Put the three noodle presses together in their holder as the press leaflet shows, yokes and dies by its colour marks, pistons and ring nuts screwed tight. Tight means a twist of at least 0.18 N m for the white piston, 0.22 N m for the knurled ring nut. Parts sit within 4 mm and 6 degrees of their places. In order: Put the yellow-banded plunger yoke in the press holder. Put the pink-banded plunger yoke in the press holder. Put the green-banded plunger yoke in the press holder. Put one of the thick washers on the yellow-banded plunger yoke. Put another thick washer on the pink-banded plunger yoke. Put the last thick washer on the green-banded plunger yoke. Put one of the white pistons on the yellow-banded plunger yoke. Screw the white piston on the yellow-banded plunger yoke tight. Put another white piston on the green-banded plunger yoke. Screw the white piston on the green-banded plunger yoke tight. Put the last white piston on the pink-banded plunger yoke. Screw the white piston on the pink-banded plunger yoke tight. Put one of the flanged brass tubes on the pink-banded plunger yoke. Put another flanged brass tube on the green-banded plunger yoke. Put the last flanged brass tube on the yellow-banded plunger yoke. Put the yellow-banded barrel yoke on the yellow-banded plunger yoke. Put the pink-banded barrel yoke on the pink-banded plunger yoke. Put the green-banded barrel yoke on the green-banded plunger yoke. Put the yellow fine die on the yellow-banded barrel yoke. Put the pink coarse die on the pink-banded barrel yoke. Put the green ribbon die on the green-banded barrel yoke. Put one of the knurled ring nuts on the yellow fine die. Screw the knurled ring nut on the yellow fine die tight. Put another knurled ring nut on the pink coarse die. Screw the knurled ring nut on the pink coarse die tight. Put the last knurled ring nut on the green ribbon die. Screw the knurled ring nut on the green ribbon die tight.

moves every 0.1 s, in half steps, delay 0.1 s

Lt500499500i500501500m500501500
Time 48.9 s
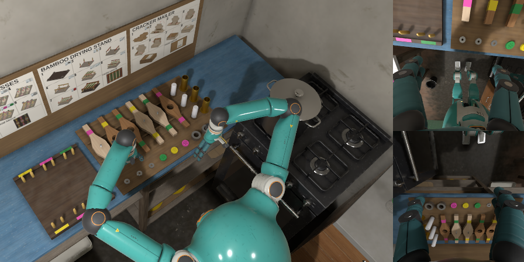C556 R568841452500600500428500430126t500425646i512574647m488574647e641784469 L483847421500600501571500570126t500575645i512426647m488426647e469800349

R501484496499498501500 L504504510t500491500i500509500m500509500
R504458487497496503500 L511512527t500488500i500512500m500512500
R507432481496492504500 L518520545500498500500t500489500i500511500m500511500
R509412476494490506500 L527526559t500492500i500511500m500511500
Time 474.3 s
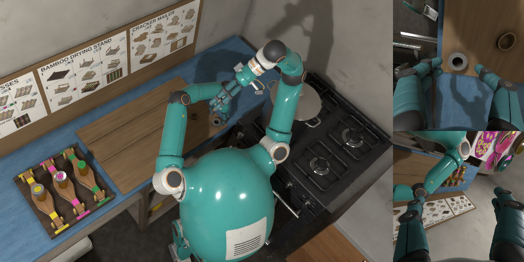C556 R561741441439575473473448419126t500425646i512574647m488574647e636753489 L585880522500600500426500567060t500540646i512463646m488462647e530799477

L502522505
L506542507
L507550505
L503544503
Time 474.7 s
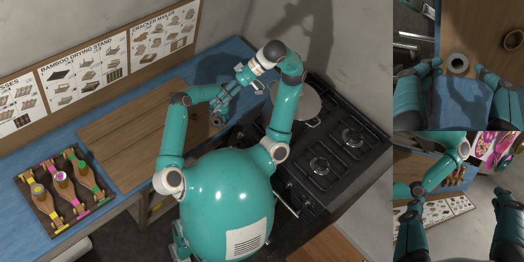C556 R561741441439575473473448419126t500425646i512574647m488574647e636753489 L586886523500600500426500567060t500540646i512463646m488462647e532802478

L500526500
hold
hold
L500500500
Lt500496500i500504501m500504500
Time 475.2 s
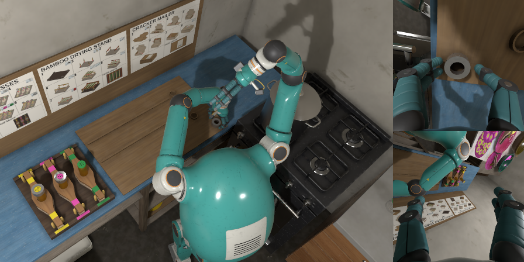C556 R561741441439575473473448419126t500425646i512574647m488574647e636753489 L586891523500600500426500567060t500540646i512463646m488462647e533806478

Lt500495500m500505500
Lt500495500i500505500m500505500
Lt500495500i500505500m500505500
Lt500494500i500506500m500505500
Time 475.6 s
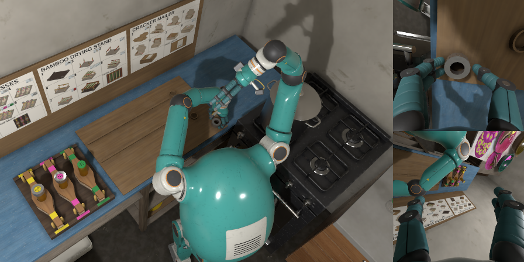C556 R561741441439575473473448419126t500425646i512574647m488574647e636753489 L586891523500600500426500567051t500535646i512467647m488467647e533806478

Lt500494500i500505500m500506500
Lt500494500i500506500m500506500
Lt500499500i500501500m500506500
Lt500493498i500505499m500505499
Lt500486496i500510497m500509497
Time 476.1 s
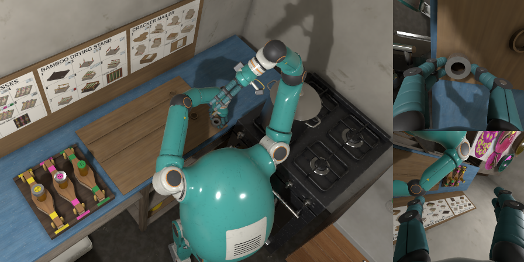C556 R561741441439575473473448419126t500425646i512574647m488574647e636753489 L586891523500600500426500567042t500530646i512471647m488472647e533806478

L498496499t500480494i500515496m500513496
L493478497500498500500t500481494i500514496
L480458490500492500500t500481494i500515496m500514496
L453458472500482500500
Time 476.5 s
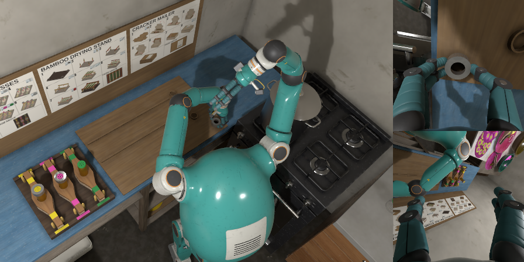C556 R561741441439574473473448419126t500425646i512574647m488574647e636753489 L585889523500600500425500567040t500529646i512472647m488472647e532805478

L426470454500470500500
L411474448500464500500
L408476445498464499500e420436463
L410478445498466499500e428444459
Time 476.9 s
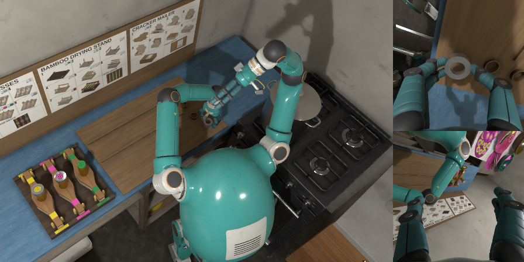C556 R561741441439574473473448419126t500425646i512574647m488574647e636753489 L571881514500600501414499550039t500528645i512472647m488472647e517792474

L412478446499464502500e425454456
L410478445499464502500e427456450
L410480445498464499500e431458443
L412478446498464499500e432464439
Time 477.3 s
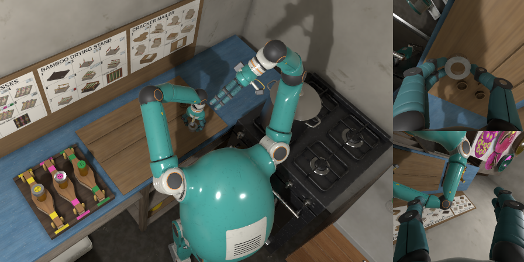C556 R561741441439574473473448419126t500425646i512574647m488574647e636753489 L551877502500600501403500525039t500528645i512472647m488472647e500780464

L412478446499464502500
L410478445499464502500
L412478446497466501500e424490423
L412476446497466501500e413508416
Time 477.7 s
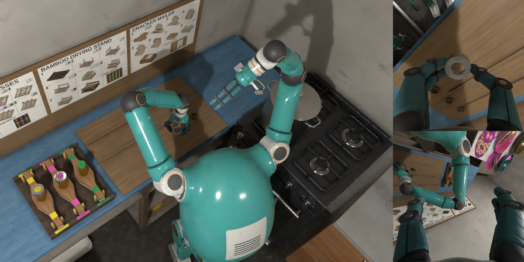C556 R561741441439574473473448419126t500425646i512574647m488574647e636753489 L531872490500600501400500498039t500528645i512472647m488472647e484773449

L412478446497464501500e411524411
L412478446500464500500e416534405
L412480446500464500500e424540397
L412480446499464502500e433548394
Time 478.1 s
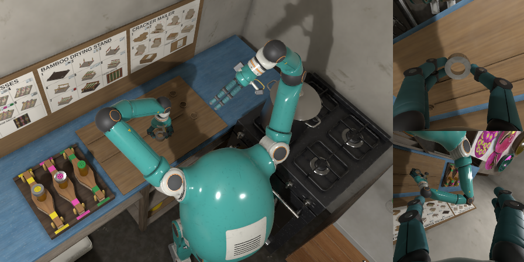C556 R561741441439574473473448419126t500425646i512574647m488574647e636753489 L512867478501600500404501471039t500528645i512472647m488472647e465778429

L412478446499466502500
L411476448499466502500
L412478446497464501500e471552397
L411480448497464501500
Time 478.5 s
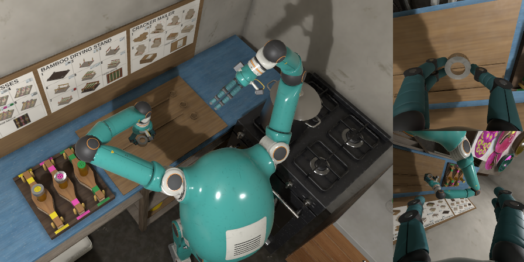C556 R561741441439574473473448419126t500425646i512574647m488574647e636753489 L492862466501600501416501446039t500528645i512472647m488472647e453788404

L411480448499466502500
L411476448499466502500
L409476447499464502500
L411478448499464502500
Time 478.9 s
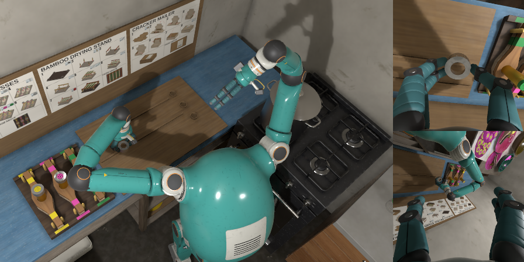C556 R561741441439574473473448419126t500425646i512574647m488574647e636753489 L472858454500600500434501425039t500528645i512472647m488472647e450800382

L413478449499466502500
L411478448499466502500
L410478450500464500500
L414480451500466500500
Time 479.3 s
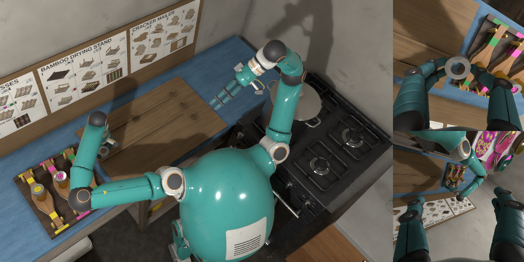C556 R561741441439574473473448419126t500425646i512574647m488574647e636753489 L452853442500600501456501410039t500528645i512472647m488472647e453808368

L420484454497468501500
L439496464497476501500
L462508478499484502500
L480510490
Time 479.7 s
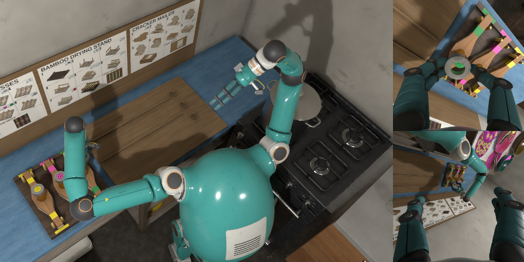C556 R561741441439574473473448419126t500425646i512574647m488574647e636753489 L435850431501600500479500402039t500528645i512472647m488472647e455811363

hold
hold
hold
L501514503500500500500
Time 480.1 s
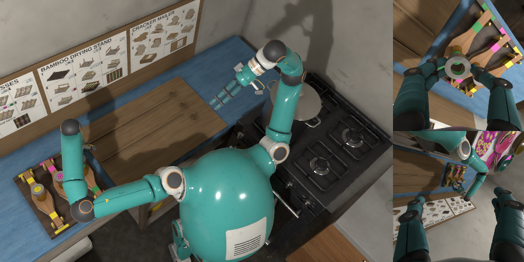C556 R561741441439574473473448419126t500425646i512574647m488574647e636753489 L433852430500600500482500402039t500528645i512472647m488472647e455811362

L500526504501500498500
L498528504
L499526502501500498500
L500526500
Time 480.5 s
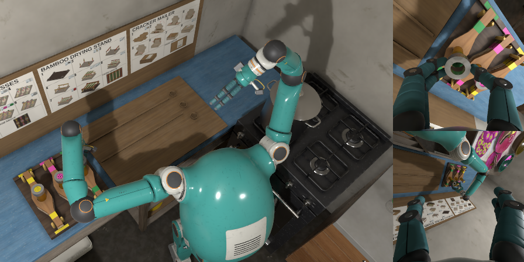C556 R561741441439575473473448419126t500425646i512574647m488574647e636753489 L433856431501600500482500402039t500528645i512472647m488472647e455811362

L500524500
L500522500
L500520500
L500512500
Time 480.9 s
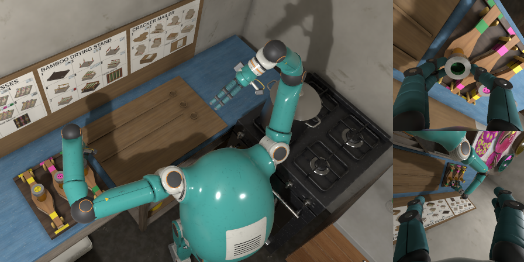C556 R561741441439575473473448419126t500425646i512574647m488574647e636753489 L433861431502600500482501402039t500528645i512472647m488472647e456811361

hold
hold
L500508500501534498500t500479493i500517495m500516495
L500510500501572498500t500475491i500520494m500519494e499502502
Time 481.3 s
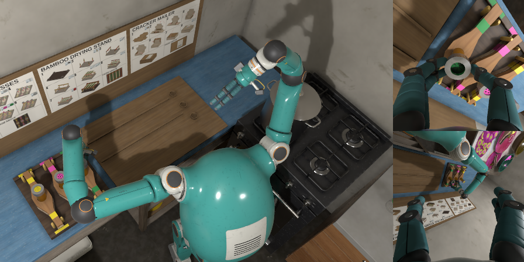C556 R561741441439574473473448419126t500425646i512574647m488574647e636753489 L432862431502600501478501402039t500528645i512472646m488473646e456811361

L502510501500596500500e498502504
L502510501498612499500i500520494e497506503
L502510501498618499500e497504503
L503510499499618497500e499498502
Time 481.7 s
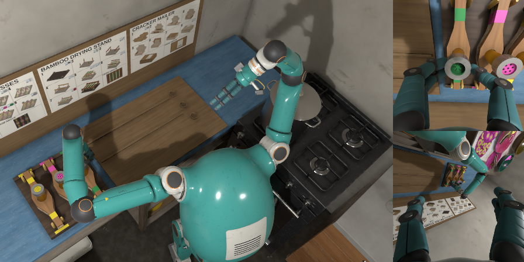C556 R561741441439574473473449419126t500425646i512574647m488574647e636753489 L432863431501600499417501444039t500528645i512473646m488473646e455811362

L503510499499618497500e500502500
L503510499498620499500e500502500
L503510497500620500500e501504498
L503510497499620497500e501504498
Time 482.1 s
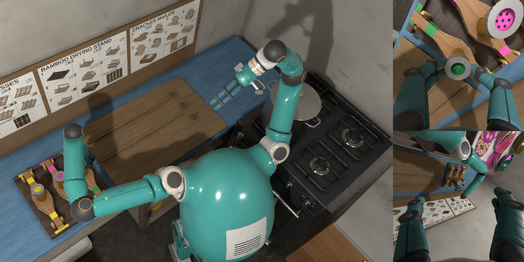C556 R561741441439574473473448419126t500425646i512574647m488574647e636753489 L433863431499600498404500529039t500528645i512473646m488473646e455811362

L502510496499620497500e501504498
L502510496498618499500e501504498
L502510494498618499500e502506494
L502510494499618497500e502508494
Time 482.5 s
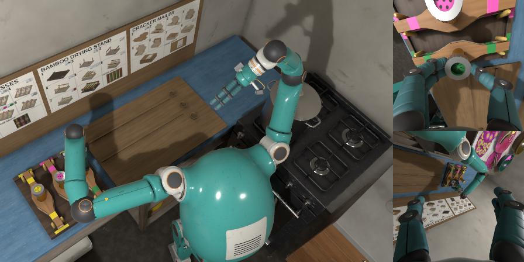C556 R561741441439574473473448419126t500425646i512574647m488574647e636753489 L433863431498600499463500593039t500528645i512473646m488473646e455812361

L500510496499620497500e502508494
L500510496498618499500e502506494
L498510495498618499500e502506494
L498510495498620499500e502506494
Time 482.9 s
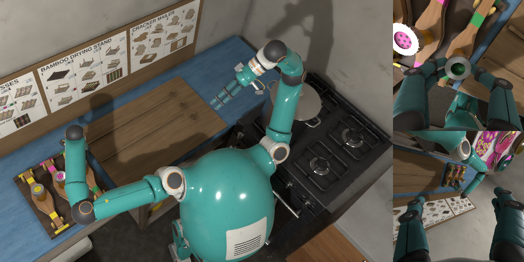C556 R561741441439574473473448419126t500425646i512574647m488574647e636753489 L433863431498600501549500587039t500528645i512473646m488473646e456813361

L498510495498618499500e502504496
L495510496498620499500e502502496
L495510496498620499500e501504498
L495510496500618500500e501506498
